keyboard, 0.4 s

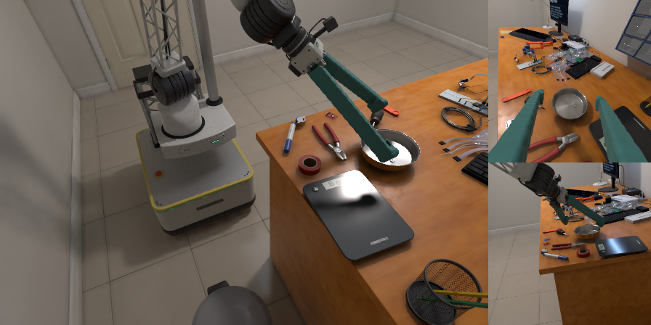R 331 491 595, 72 67 -16, -21 -1 -98, 182. Camera 589, -5 71 71, 100 7 0

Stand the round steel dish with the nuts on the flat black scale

> d4 f7 s1
